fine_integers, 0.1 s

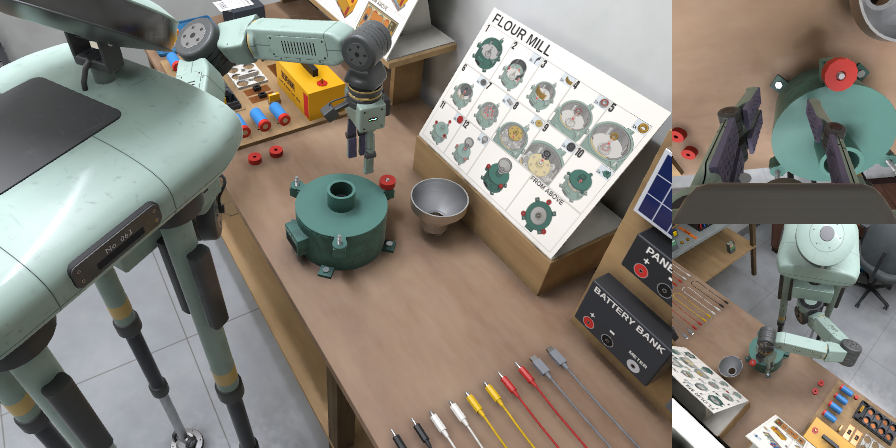R 555 -169 940, 1 0 -100, -62 -79 0, 48. Base. Camera -224 -598 1651, 59 38 -71, 53 -85 0
55548,-16947,94021,-29673,10293,-113,4811,0,0,0

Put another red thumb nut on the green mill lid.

56103,-13573,93236,-31207,4064,-29,4812,-4,-2,-1
